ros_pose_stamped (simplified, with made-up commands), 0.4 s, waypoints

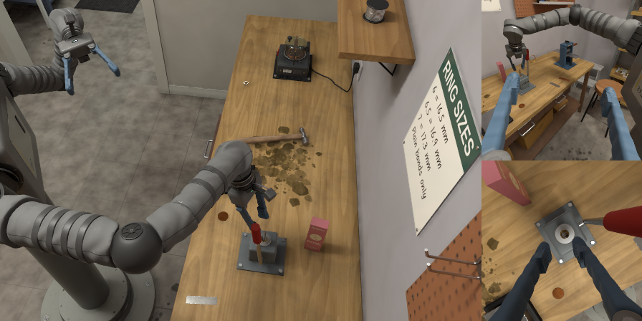R 636 -378 181, 19 -28 -94, -82 -58 0, 34. L 327 100 433, 9 -98 -20, -99 -6 -11, 124. Camera 349 -877 1174, 26 57 -78, 91 -41 1
right_pose: {position: {x: 0.6357, y: -0.3785, z: 0.1810}, orientation: {x: 0.875, y: -0.453, z: 0.152, w: 0.081}}
right_gripper: {position: 0.0337}
left_pose: {position: {x: 0.3270, y: 0.1004, z: 0.4332}, orientation: {x: 0.540, y: -0.556, z: 0.490, w: 0.399}}
left_gripper: {position: 0.1240}

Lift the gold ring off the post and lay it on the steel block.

right_pose: {position: {x: 0.6482, y: -0.4074, z: 0.1152}, orientation: {x: 0.874, y: -0.453, z: 0.155, w: 0.081}}
left_pose: {position: {x: 0.3269, y: 0.1004, z: 0.4331}, orientation: {x: 0.540, y: -0.556, z: 0.490, w: 0.399}}
